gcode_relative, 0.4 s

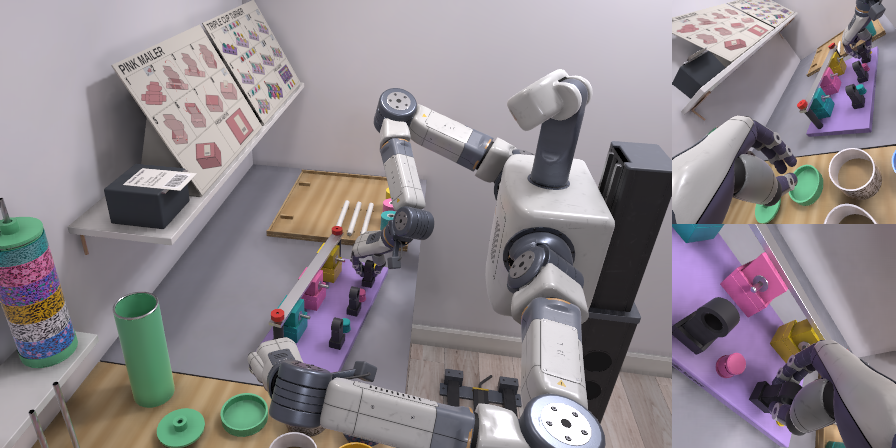R 411 -86 60, -2 -32 -95, 99 -13 3, 13, tips 15 32 124, 24 60 126, 6 59 126, -10 43 56, -22 42 51. L 489 424 172, 17 -29 -94, -47 81 -34, 5, tips 15 -37 124, 24 -57 125, 6 -56 126, -10 -40 66, -22 -39 60. Base. Camera 290 1060 861, 15 -85 -50, -98 -18 1

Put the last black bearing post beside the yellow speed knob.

T1 G91 G1 X0.0 Y0.0 Z0.0 A0.0 B0.0 C0.0 S25.1
T1 M100 (thumb) -0.8 -16.4 2.9
T1 M100 (index) 1.3 12.2 1.8
T1 M100 (middle) 0.2 12.3 2.3
T1 M100 (ring) 0.1 -1.2 2.1
T1 M100 (little) -0.5 0.3 1.5
